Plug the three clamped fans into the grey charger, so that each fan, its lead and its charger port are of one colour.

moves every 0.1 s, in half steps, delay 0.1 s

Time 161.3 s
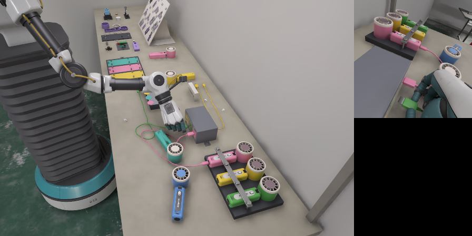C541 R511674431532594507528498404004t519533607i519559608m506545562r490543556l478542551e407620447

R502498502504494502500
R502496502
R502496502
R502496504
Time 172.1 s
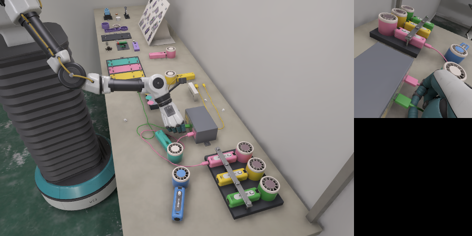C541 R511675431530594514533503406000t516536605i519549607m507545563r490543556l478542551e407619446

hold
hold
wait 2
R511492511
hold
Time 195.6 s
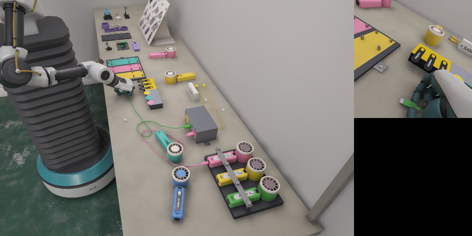C541 R439682503490597523591500541001t518534606i519557608m506544565r490541557l479541552e358613439

R502466502500504500500t500504498i500495497m500501498r499501499l500501499
R509444493498514500500t500503499i500496498m500501499l500501499
R517426486498524500500r499502499
R517428488498528498500
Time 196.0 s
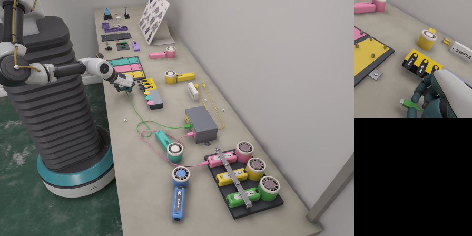C541 R441671501492597523594500533002t518534606i519557608m506545563r490542556l478542551e364603431

R513442494496526496500t501504498i501495497
R514450498494526497500t501505497i501494496
R512450499491526495500t500506497i501493496
R512450497491526495500t500504498i501495497
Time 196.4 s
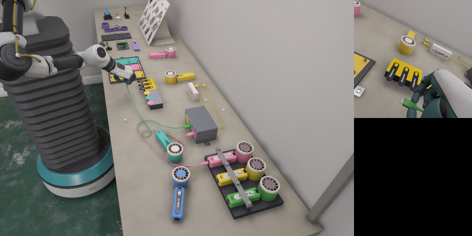C541 R444660500499598520599498514002t518534606i519557608m506545563r489543556l478542551e370594426

R512452497489526495500i501496498
R514454496489526495500i501495497
R512452499489526495500t501505497i501494496
R512450497490524497500t500504498i500495497
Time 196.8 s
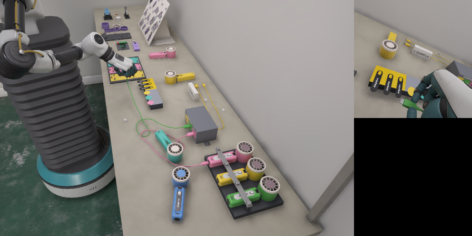C541 R447650498506599513600495496002t518534606i519557608m506545563r489543556l478542551e373595427

R512450497492524497500t501505498i501494497
R513450494494524497500t500503499i501496498
R514452496494522497500t500504498i501495497
R513452494494520499500t500503499i500496498
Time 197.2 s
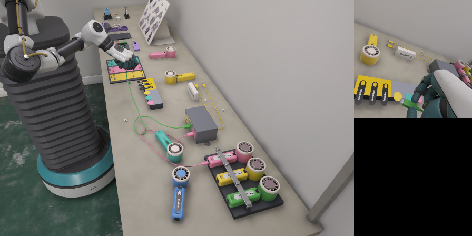C541 R450640496509599506598492479002t518534606i519557608m506545563r489543556l478542551e375601431

R514452496494522503500t500504498i500495497
R517450494494522503500t500503499i501496498
R518450496496522502500t500504498i501495497
R523438489496524498500t500503499i501496498
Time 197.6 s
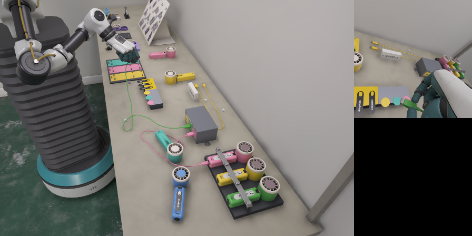C541 R454629493509600502592493462002t518534606i519557608m506545563r489543556l478542551e381607438

R526424485497530494500
R524430483498528486500
R519450486500522482500t500503498
R515466488500516480500e501510510
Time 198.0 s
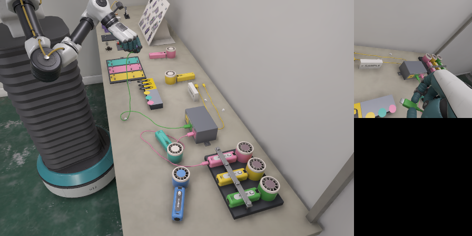C541 R459616489519598499583484447002t518534606i519557608m506545563r489543556l478542551e389604439

R515470488500516480500e498518514
R532470478498520482500e514492500
R556474463498526486500t500503499
R575480451500530496500
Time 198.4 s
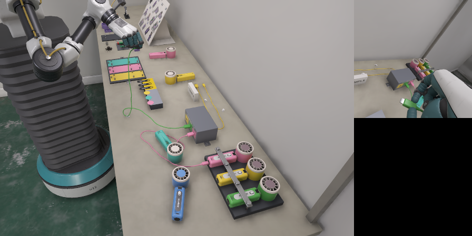C541 R465612484529596495573475437002t518534606i519557608m506545563r489543556l478542551e392602440

R582486442504532504500m500500501
R569492448509530509500t501504498i501495497
R552492458511524511500t501505498i501494497
R538492465512520513500t501506497i501493496m500500499
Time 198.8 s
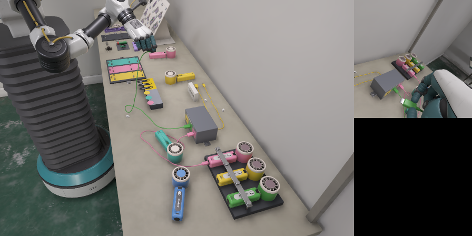C541 R480610472522597496559483421002t518534606i519557608m506545564r489543556l478542551e401591438

R536490466511518511500t500507497i501492496
R545492457515522508500t500504498i501495497
R554492445518524502500t500503499i501496498
R549494450514520498500
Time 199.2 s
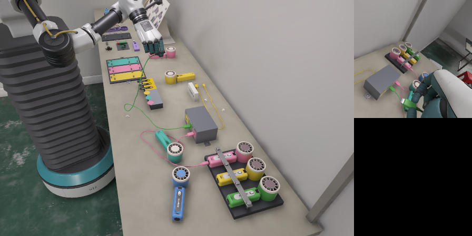C541 R489609463516599504547496412002t518534606i519557608m506545563r489543556l478542551e405586438

R534494466509514495500t501504498i501495497
R515498488t501505497i501494496
R504496498500502498500t500503499i500496498
hold
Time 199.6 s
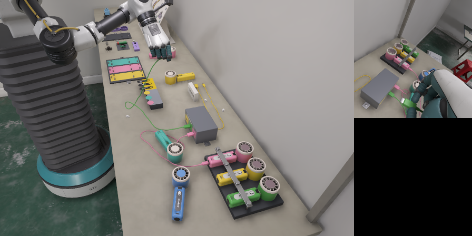C541 R494609458518598507542499409002t518534606i519557608m506545563r489543556l478542551e406586439

Rm500500501
hold
hold
R498496502
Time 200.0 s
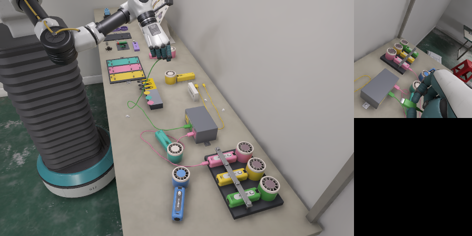C541 R494609458518598507542499409002t518534606i518557608m506545563r489543556l478542551e406586439

R496494502
hold
hold
hold
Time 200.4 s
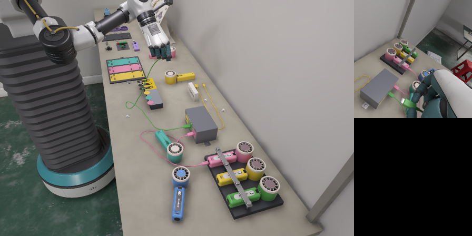C541 R493609458518598507542498409002t518534606i518557608m506545563r489543556l478542551e406585438

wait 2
B499498500
B498494500
B497490500
B497486500
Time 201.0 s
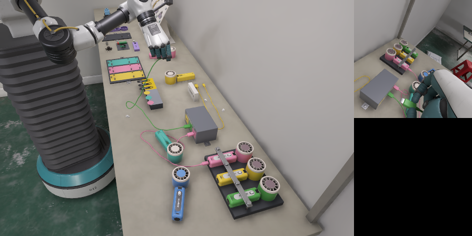C541 R494608456518598507542498409002t518534606i518557608m506545563r489543556l478542551e407585436

B496482500
B494479500
B493476500
B493473500
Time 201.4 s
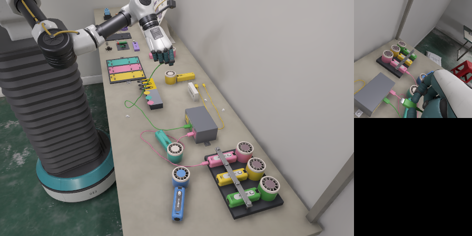C541 R497609447518598507542499409002t518534606i518557608m506545563r489543556l478542551e409585427

B492470500
B491468500
B490466500
B490463500
